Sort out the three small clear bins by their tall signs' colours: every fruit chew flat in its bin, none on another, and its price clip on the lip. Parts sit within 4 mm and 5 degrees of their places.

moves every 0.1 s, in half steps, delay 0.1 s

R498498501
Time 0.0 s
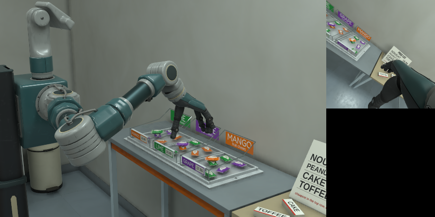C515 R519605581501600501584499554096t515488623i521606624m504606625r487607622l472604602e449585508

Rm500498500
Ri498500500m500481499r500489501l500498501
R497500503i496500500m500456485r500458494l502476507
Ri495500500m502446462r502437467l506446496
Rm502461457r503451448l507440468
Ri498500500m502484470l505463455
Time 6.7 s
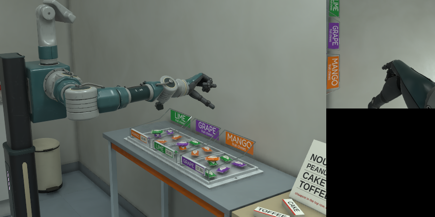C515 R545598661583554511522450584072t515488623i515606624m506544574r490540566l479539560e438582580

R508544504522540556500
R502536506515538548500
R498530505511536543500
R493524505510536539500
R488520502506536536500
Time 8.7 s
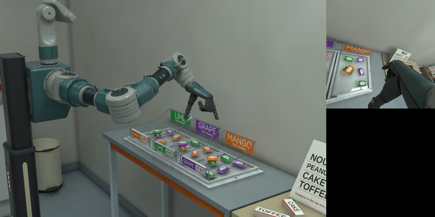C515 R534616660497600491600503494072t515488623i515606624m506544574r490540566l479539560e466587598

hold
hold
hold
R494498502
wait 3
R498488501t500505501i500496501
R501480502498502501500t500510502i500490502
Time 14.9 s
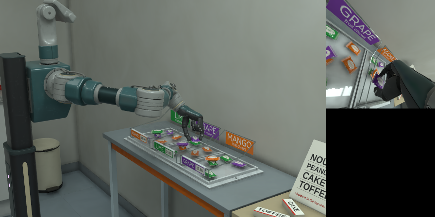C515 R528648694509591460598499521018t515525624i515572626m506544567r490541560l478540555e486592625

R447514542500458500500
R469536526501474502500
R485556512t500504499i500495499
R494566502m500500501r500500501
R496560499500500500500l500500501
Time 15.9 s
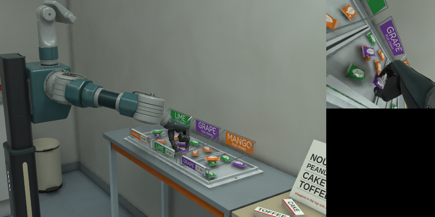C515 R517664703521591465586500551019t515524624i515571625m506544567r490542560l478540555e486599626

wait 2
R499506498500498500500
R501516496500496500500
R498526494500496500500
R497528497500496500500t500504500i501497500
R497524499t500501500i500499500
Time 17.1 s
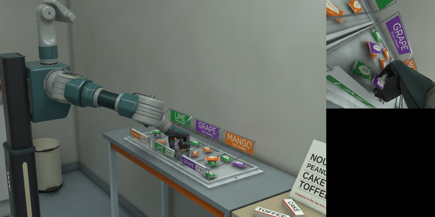C515 R517671702522591466584500554022t515522624i515572625m506544567r490542560l478540555e485600625

Ri500504500
hold
R498498501i500504500
R495488504506496504500
R492472507513492512500i500503501
R486448514523484524500t500499500i500499500m500500502r500500502l500500501
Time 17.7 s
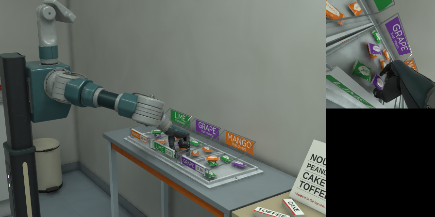C515 R517670703520593469583500556025t515520624i515577625m506544567r490542560l478540555e485600625

R481436519532478531500t500497500i500499500m500499504l501499503
R479446524539474537500m500499505r500500502
R478466527542472540500m500500504r500500502l501499503
R480486528543472542500m500500503r500500502l500500502
R482500528542472540500r500500502
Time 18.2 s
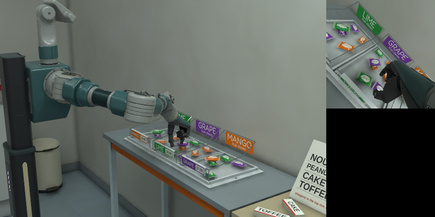C515 R511659709492600500568505573027t514518624i515576625m506543573r490541563l479539558e479594613

R485518524537476533500l500500501
R490530519531482527500r500499501
R491526512519490517500r500499501
R496514506509496507500
hold
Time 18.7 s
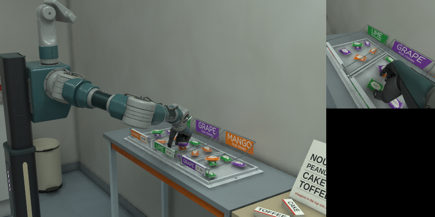C515 R507663715466592521553500585027t514518624i515576625m506543574r490541565l479539559e478598612

hold
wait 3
R496508499500498500500
R493520498
R492528496
R495532498t500503500i500497500e501508504
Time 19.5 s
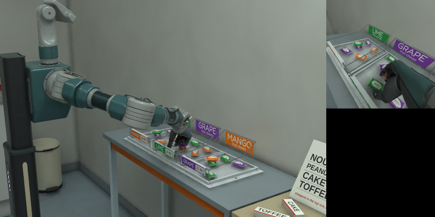C515 R506666715465591521552500585027t514518624i515576625m506543574r490540566l479539560e478599612

R496528499t500505500i500495500e505504509
R496520501i500495500
R496510501t500504500i500495500
Rt500504500i500495500
hold
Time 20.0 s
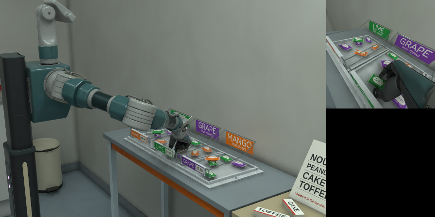C515 R506671714465591521552500585021t515521624i515571626m506543574r490540566l479539560e478600613

Rt499502499
Rt500506499i501494499m500500497r500500498l500500498
Rr500500497l501500497
R496504499t499507499m500500497r500500497
R494492500m500500497r500500497l501501497
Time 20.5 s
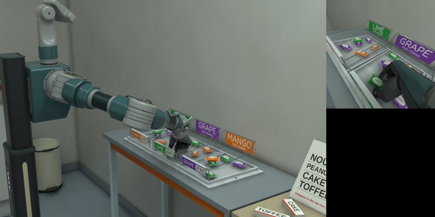C515 R506671714465591521552500585020t516521624i515569626m506543572r490540564l479539558e478600613

R492474503m500500497r500500497
R484438516500504500500t500506499m500500497r500501498
R473412531500512500500i500496499m500501498
R455400554500520500500t501505500
R441402572501528502500
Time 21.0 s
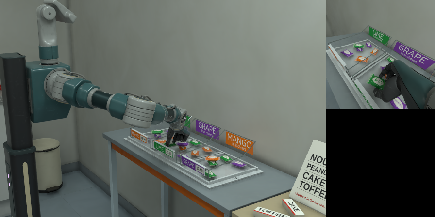C515 R504660717466591522556501583020t515522624i515569626m506544567r490541560l479540555e478596612

R429416589501532502500m500500501e527492541
R423434595499538503500e539508567
R421458600498542501500t501506499i500494499
R420480605500542500500l500500499
R418494605500542500500i501494499m500500499r500501499
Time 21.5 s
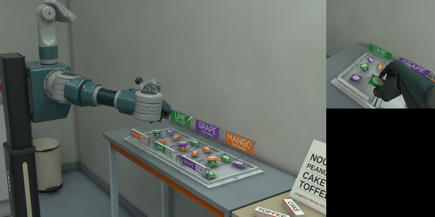C515 R486641740474592531578501562020t515522625i515569626m506544568r490541560l479540555e486595626

R417500606500544500500t501506499e531528667
R416504604500544500500e513522682
R416508604500542500500e492514687
R418524603500542500500e467518688
R418548603497542499500e444532679
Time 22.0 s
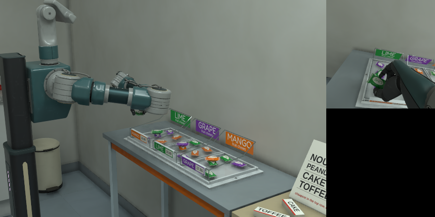C515 R466641768488591539596501528020t516522625i515570626m506544567r490542559l479540554e492602671

R425576592497538499500t500504499i500495499e430550650
R436592576500530500500e427558611
R456588550502520499500t501506499i501494499e441554567
R475574526502512499500e460550531
R491550510e477540508
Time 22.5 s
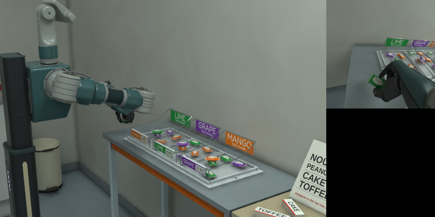C515 R449660790501591540600501497020t515522624i515569626m506544567r490542559l479540554e475613706

R496526501t500505499i500495499e491520499
Re497508497
Rm500500501r500499501l500500501
hold
R500500500
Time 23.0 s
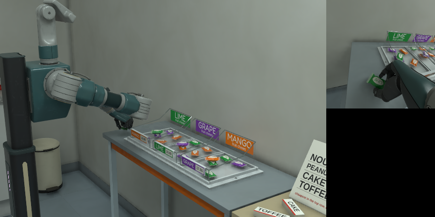C515 R448666791501591541600501495020t516522624i515569626m506544567r490542560l479540554e472619707

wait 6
R499500498
hold
hold
hold
R500508500499504498500
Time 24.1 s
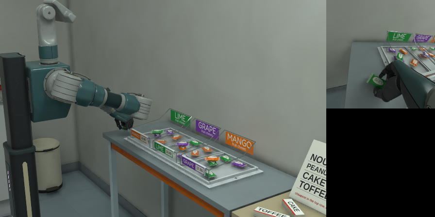C515 R448667791501591541600501495020t516522624i515570626m506544568r490541560l478540555e472619706

R504518499499506498500
R503526497
R501528497502502499500t500504499i500496499
R499524498502502499500t500501500i500499500
R500518500t500499500i500501500
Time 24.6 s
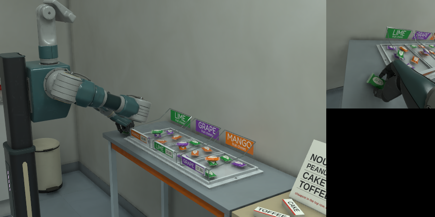C515 R449672790503591541600500492020t515522624i515570625m506544568r490541560l478540555e471622706

R498510501t500499500i500501500
Rt500498500i500502500
Rt500497500i500503500
Rt500496500i500504500
Rt500495500i500505500
hold
R497502499i500504501
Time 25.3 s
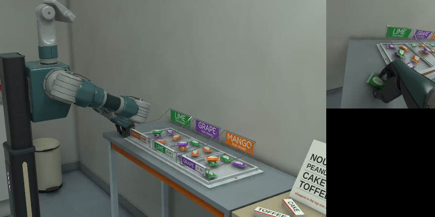C515 R449673791504591542600500492025t516519624i515573625m506544568r490541560l478540555e470623706

R497488499t498497501i499504501
R499468498497496499500e511478502
R504436494499482496500t500502500i500501500m500500502r500500502l500500501e531454491
R511410488497466492500t500500499i500502500m500500504r500499503l500499502e548436473
R518406479495448491500t500494500i500507500m500500505r500499503l501499503e559426450
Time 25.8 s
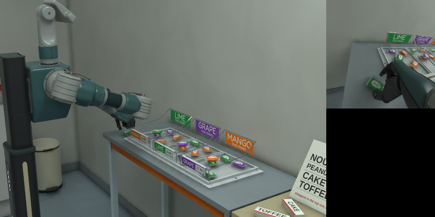C515 R450664790502591541600498501029t515516624i515577626m506544569r490541562l478540555e473618706

R522422473493436487500t500488500i500512499e562424429
R524452472495432485500t500489500i500511499m500500502r500500502l500500502e555438417
R524478472495430485500m500500501l500500502e546450409
R524492472493430487500m500500501r500500502
R525496474493430487500
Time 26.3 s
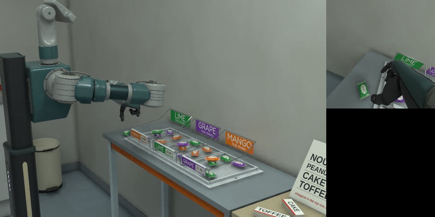C515 R456651783491594533582488556048t515504624i514590625m506544574r490540565l479539559e488601688

R525498474495430485500e519458423
R523500475495430485500e514446438
R523498475495430487500e510436450
R522498477493432487500
R517494483496446489500
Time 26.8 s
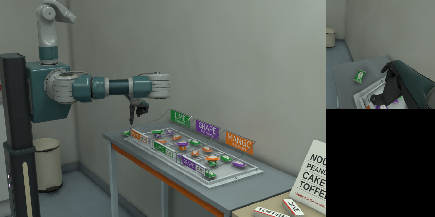C515 R463651775487597520529485594048t515504624i514590625m506544574r490540566l479539560e493588669

R512498487499460492500e491420505
R509498488497466492500e486420520
R511496490497468491500e488446515
R511498490497466491500e501500496
R512500487497464492500e512552474
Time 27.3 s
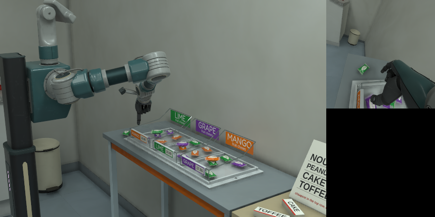C515 R467650771489599512493487599048t515504624i514590625m506544574r490540566l479539560e491569670

R509502484497460492500e514578467
R509502482495456491500e510582480
R512502481493446487500e504566494
R517506477495436487500e501546510
R515520478495436487500
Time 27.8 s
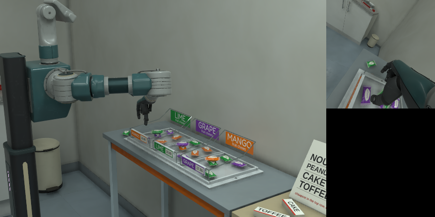C515 R471651766494600504452494587048t515504624i514590625m506544574r490540566l479539560e493584664

R512536481496448489500
R506554487495468493500
R500558494499484496500
R499538498
R498516501499500498500
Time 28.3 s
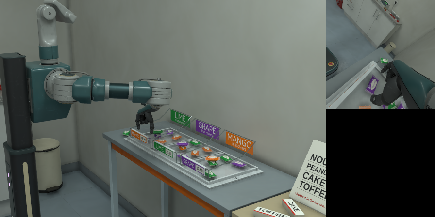C515 R474662762499600501425499567048t515504624i514590625m506544574r490540566l479539560e493594669

R498504501
hold
hold
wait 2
R494508502
R494520502
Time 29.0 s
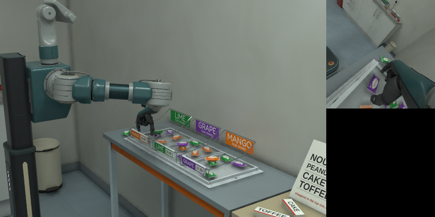C515 R474663762500600500426500567048t515504624i514590625m506544574r490540566l479539560e493596669

R494530502
R496534501499500498500t500504500i501496500
R496530501t500509500i501494500
R498522501t500506500i500494500e498506507
Rt500505500i500494500
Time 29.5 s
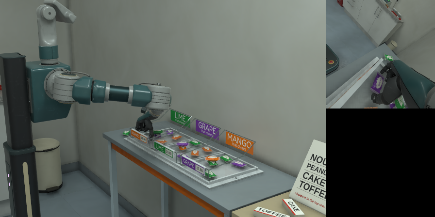C515 R473671763500600500426500567040t515509624i515585625m506544574r490540566l479539560e492600670

Rt500501500i500498500
Rt500505500i500494500m500500499r500500498l500500499
Rt500506500m500500497r500500497l501500497
Ri501493500
Rt500506500m500500497r500500497l501500497
R497500499m500500497r500500497
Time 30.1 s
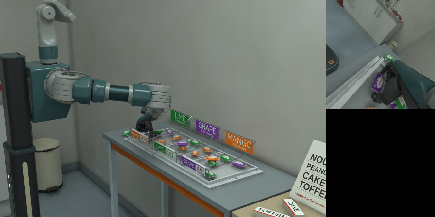C515 R474671762500600500426500567039t515510624i515584625m506544571r491540563l479539557e492599671

R503488490
R513468476500502500500m500500497r499501498l500501498
R531432455500508500500
R543406436500510500500
R556396419500514500500t501507500i500494500m500500499r500501499l500501499e501448406
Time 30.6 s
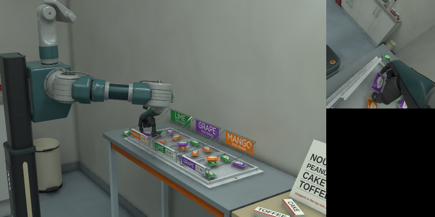C515 R479662756500600500428500570039t515510624i516583625m506544567r490541560l479540554e493596664

R563400408500514500500e495450402
R568424404499516503500e486466405
R568454404499516503500e481486411
R565492409498514501500e480502426
R558526418497514499500e481512439
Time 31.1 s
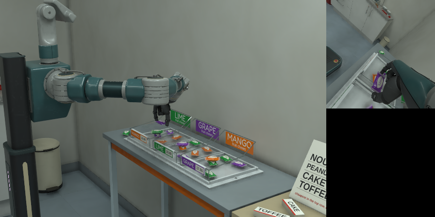C515 R497643731500600500439499579038t515510624i515583625m506544566r490541559l478541553e491585639

R543564436497510499500e486524460
R531584455500508500500e493530481
R515586478
R504572492499502498500
R497546499
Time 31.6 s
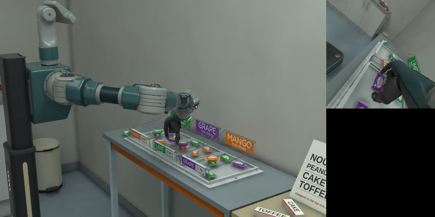C515 R506661719499600500445499583038t515510624i515583625m506544566r490541559l478541553e488591629

R496520501
hold
R496500501
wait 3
R497506503
R496516506498502501500
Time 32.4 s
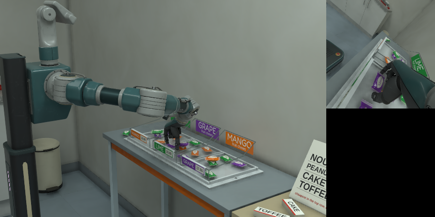C515 R506665719500600500445500583038t515510624i515583625m506544566r490541559l478541553e488594630

R496522506
R497524503t499505500i500495500
R496522501t500502500i500498500
R496516501t500499500i500501500
R498506501500500500500i500501500
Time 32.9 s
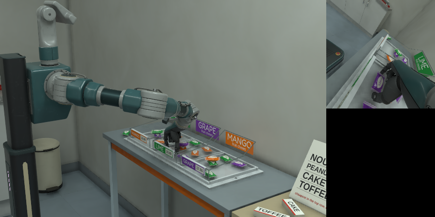C515 R505671719499600499445501584039t515510624i515584625m506544566r490541559l478541553e488596632

R498502501t500498500i500502500
Rt500497500i500503500
Rt500496500i500504500
Ri500504500
Rt500497500i500504500
R496500499
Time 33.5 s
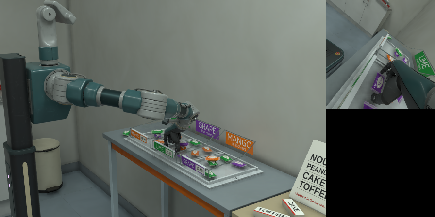C515 R506671720499600499445500584045t515506624i515588625m506544566r490541559l478541553e488597632

R497486499500502500500
R501466497499508498500
R511438494497522492500t500501500i500499500m500500503r500500502l500500502
R516422490493538487500t500502500i500497500m500500508r500499507l500498506e490448465
R520436491490554484500t500508500i500491500
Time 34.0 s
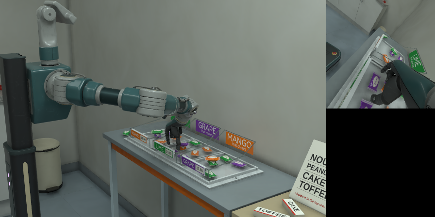C515 R508663719502600497455503589047t515505625i515589625m506544568r490541560l478541555e487594629

R521462495489564481500t500511500i500488500
R522484496487568481500t500510500i500495500
R520494497487568481500t500503500i500495500
R520498497487568481500t500502500
R523500498489568481500t500499500i500498500l501500500
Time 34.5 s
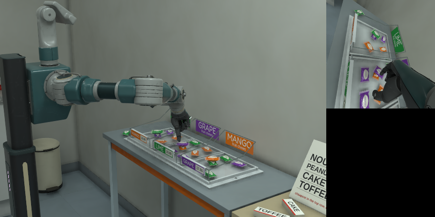C515 R514656716514597481514517598031t515515625i515578625m506544574r490540566l478539559e486583625

R525500500488570479500t500505499i500494499m500500498r500500498l501500498
R527500497486570479500t500501500i500499500m500499500r500500501l501500500
R525500498486570479500t500505500i500495500m500500499r500500499l500500499e521492558
R526500495486570479500t500499500i500502500m500500501r500500501l500500501e520492569
R526500495486570479500i500502500l500500501e518496576
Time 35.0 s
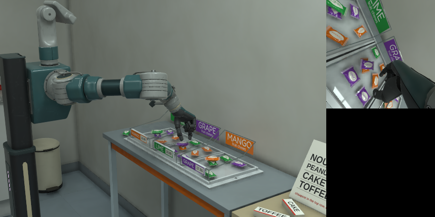C515 R522655715514592462571518568024t515519624i515573625m506544573r490540565l479539558e489580635

R527502497486570479500e516504581
R527506497486568479500e514512586
R526516495486568479500e510522588
R523534494490562482500e506532583
R520548495491550486500e502540571
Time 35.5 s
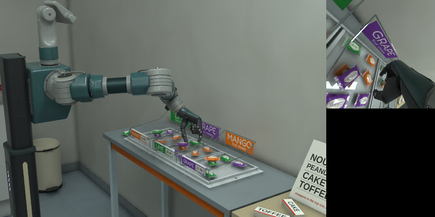C515 R529658713501585447599505511028t515517624i515576625m506544574r490540566l479539560e493582656

R511536496494532489500e500534549
R504518499496514495500
R499504498499504498500
hold
hold
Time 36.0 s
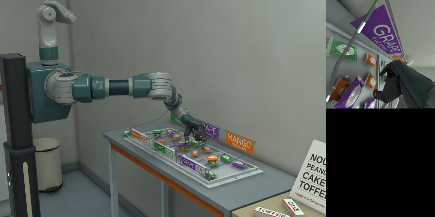C515 R532664712495583445600500491028t515517624i515576625m506544574r490540566l479539560e493588667

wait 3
R496498501
R497498503
hold
R496498501
hold
hold
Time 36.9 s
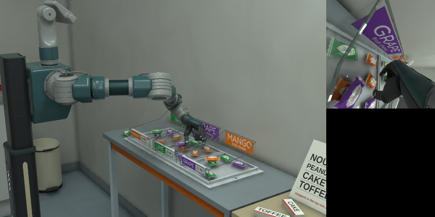C515 R532664713495583445600500491028t515517624i515576625m506544574r490540566l479539560e493588667

R498508501
R496516501
R496526499
R496528499t500503500i500498500
R496524499498500501500t500505500i500496500
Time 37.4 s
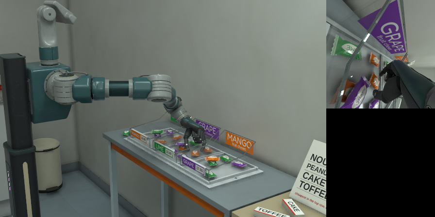C515 R531669712495583445600500491028t515517624i515576625m506544574r490540566l479539560e493590667

R496518501i500496500
R498508501t500504500i500496500
Rt500504500i500496500
hold
Rt501500500i501499500
Rt501504499i501495499m500500499r500500499l500500499
Rt501505499m500500497r500500497l500500497
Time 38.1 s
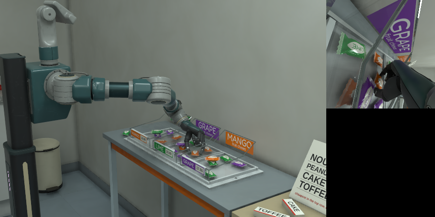C515 R531671713495583444600500491020t515523624i515572625m507544574r490540566l479539559e493592669

R496500499i501494499l501500497
R496488499m500500497r500500497
R497468499m500500497r500500497l501501498
R499432498500498500500t500503500i500497500m500500497
R501406491500496500500r500501498l500501499e501446472
R510394473500488500500e499436449
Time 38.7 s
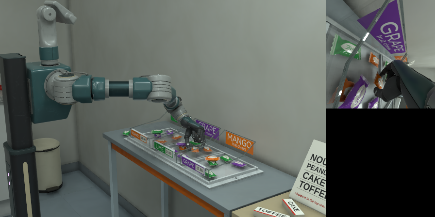C515 R532665712495583444600500492019t515523624i515571625m507544569r490540561l479540555e493589666

R523398452500478500500t500505499i500495499e495438425
R537422430500468500500
R543456413500462500500i500497500
R548492402500458500500
R551526397500456500500t500498500i500501500m500500506r500499506l500499505
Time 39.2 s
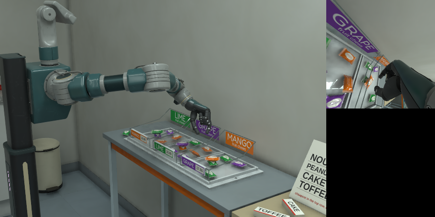C515 R540643698508583445599500514013t515528623i515567625m507544568r490541560l479540555e491575644

R549560400499456498500t500502500i500497499m500500504r500500504l500499503e462528393
R546584407499460498500t500499501i500499500m499500505r500500504l500499503e466538415
R535586426500466500500t501503500i501495500m499500500r499500500l501500500e471548436
R527574444500476500500m500500497r500500497l500501498e478542457
R514546467501486497500t500499500i499502500m500500501r500500501l500500501e488528479
